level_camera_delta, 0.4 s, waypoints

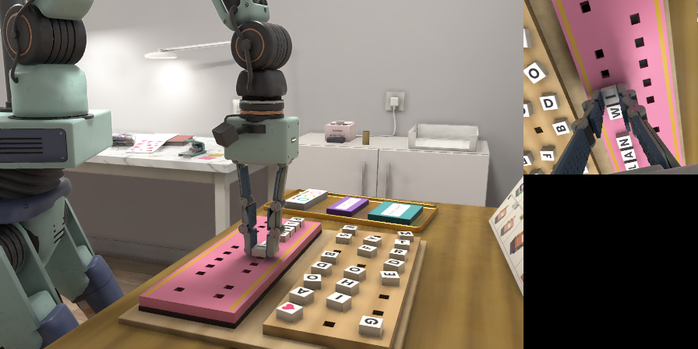R 0 250 748, 0 100 0, -93 0 37, 22. Base. Camera 307, 0 20 98, 100 0 0

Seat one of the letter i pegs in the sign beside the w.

R500512500500500500492 B500500500
